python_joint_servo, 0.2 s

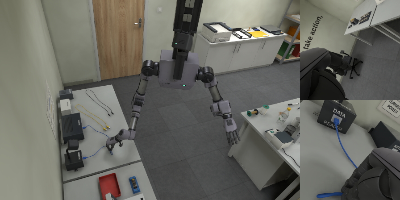R joints -4 11 66 -35 -62 107, 355 -479 22, 8 -7 -99, 4 -100 7, 0, tips 15 40 126, 21 52 126, 5 51 127, -12 43 56, -28 40 50. L joints -2 31 142 4 -95 7, 416 401 427, 14 41 -90, -99 3 -14, 96, tips 15 12 123, 26 -105 124, 5 -106 125, -16 -106 122, -40 -102 103. Torso joints 602. Base. Camera 1417 -109 1535, -76 -5 -65, -11 99 6
right.servo_j([-0.074, 0.191, 1.157, -0.608, -1.080, 1.867])
right.gripper.move(0.000)
right.move_thumb(0.015, 0.040, 0.126)
right.move_index(0.021, 0.052, 0.126)
right.move_middle(0.005, 0.051, 0.127)
right.move_ring(-0.012, 0.043, 0.056)
right.move_little(-0.028, 0.040, 0.050)
left.servo_j([-0.034, 0.549, 2.479, 0.062, -1.660, 0.128])
left.gripper.move(0.096)
left.move_thumb(0.015, 0.012, 0.123)
left.move_index(0.026, -0.105, 0.124)
left.move_middle(0.005, -0.106, 0.125)
left.move_ring(-0.016, -0.106, 0.122)
left.move_little(-0.040, -0.102, 0.103)
torso.move(0.602)
base.move(0.000, 0.000, 0.000)

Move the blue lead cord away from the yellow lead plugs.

right.servo_j([-0.066, 0.189, 1.131, -0.612, -1.058, 1.871])
right.move_thumb(0.015, 0.046, 0.123)
right.move_index(0.021, 0.053, 0.125)
right.move_middle(0.005, 0.052, 0.124)
right.move_ring(-0.012, 0.041, 0.060)
right.move_little(-0.028, 0.039, 0.053)
left.servo_j([-0.034, 0.552, 2.479, 0.065, -1.660, 0.130])
